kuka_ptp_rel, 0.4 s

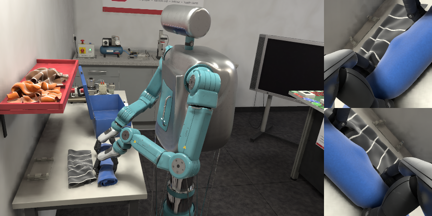R joints 19 25 -58 109 -3 -74 56, 383 -87 16, -1 -1 -100, 99 11 -1, 38, tips 15 17 124, 22 71 125, 4 70 125. L joints 13 20 -50 108 -5 -72 46, 384 73 16, 0 0 -100, -99 16 0, 36, tips 15 -19 124, 22 -71 125, 4 -69 125. Torso joints 439. Base. Camera 405 1156 768, -21 -90 -37, -98 20 6

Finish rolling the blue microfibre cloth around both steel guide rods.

R: PTP_REL {A1 0.06, A2 0.04, A3 0.09, A4 0.22, A5 0.13, A6 -0.20, A7 -0.10}
R: GRIP(23.7)
R: SET_thumb({thumb_x 0.0, thumb_y -2.1, thumb_z 0.0})
R: SET_middle({middle_x 0.1, middle_y -0.2, middle_z -0.9})
L: PTP_REL {A1 0.06, A2 0.04, A3 0.09, A4 0.34, A5 0.13, A6 -0.34, A7 -0.11}
L: GRIP(21.7)
L: SET_thumb({thumb_x -0.9, thumb_y 4.5, thumb_z 2.2})
L: SET_index({index_x -0.7, index_y -3.9, index_z 1.5})
L: SET_middle({middle_x 0.4, middle_y -0.6, middle_z 1.3})
